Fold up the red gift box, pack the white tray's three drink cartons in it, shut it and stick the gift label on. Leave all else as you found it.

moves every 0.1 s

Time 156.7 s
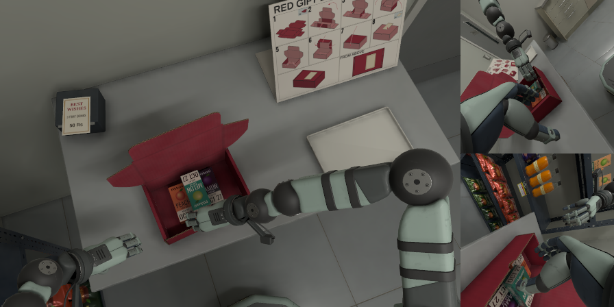C569 R493727298481593530406492467060t513503605i517575605m504575605r489576602e582641293 L445713270503600506417506444068t512501604i518420605m504421605r490420602e425634192

R522476531481513520500t500502500i501500500m500499500r500496500 L495485522506484477500i500504500m500505500r500505500
R522477533480513520500t500511500i500494500m500497500r500496500 L495486524505484477500t500494500i500504500m500505500r500505500
R520478533480512520500t500501500i500499500m500499500r500499500 L494487524505484477500t500495500i500504500m500505500r500505500
R519478533480512520500t500505500i500497500m500498500r500499500 L494487523505483477500i500504500r500504500
R519478531481513519500t500498500i500501500 L495487522506483477500t500499500i500499500m499500500
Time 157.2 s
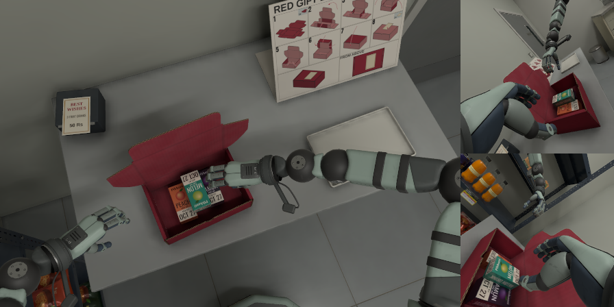C569 R501716313455589506411455496049t513510605i518570605m504572605r489572602e607653294 L443706282536591520444539427053t512493604i518426605m504428605r490427602e418651188

R520478530481513520500 L495486523506483477500t500493500i500503500m500502500
R520478530481512520500 L496487522506484477500t500499500i500501500m500501500
R520479531480512520500 L496487523506484477500t500497500
R519479531480513520500 L496488523506484477500t500503500i500501500
R519480530480513520500 L496488523506484477500
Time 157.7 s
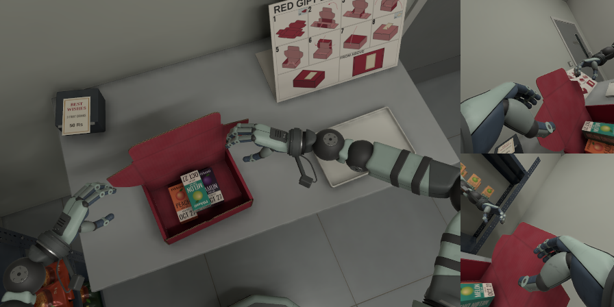C569 R512703332424564490438432540050t513509605i518571605m504571605r489571602e617665291 L440697297562563547494564423048t512490604i517428605m504430605r490428602e415664189

R518480529481512519500 L498489523506484477500
R514482527483511519500 L500490523506486479500
R502487523486508519500 L504494525507490481500
R489493517491505518500 L508498526508494484500
R481498512495502515500 L509501524508497488500
